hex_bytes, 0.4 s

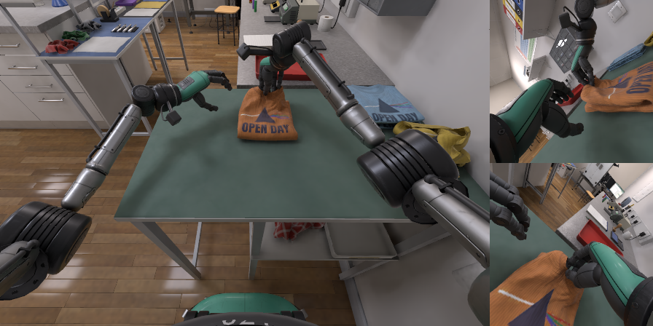R 68 349 584, 0 100 6, -15 -6 99, 0, tips 16 45 123, 24 56 126, 4 53 125, -13 49 122, -27 51 109. L -74 346 545, 56 70 43, -56 71 -43, 60, tips 15 -9 125, 21 -84 125, 4 -84 125, -12 -84 122, -28 -87 109. Base. Head 0 45. Camera 1314, 0 78 63, 100 0 0

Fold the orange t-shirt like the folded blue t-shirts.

7EE840903839804801FFF800800800800800800800800800800800800800800800800800800800800800602800800800800800800800800800800800800800800800800800800800800
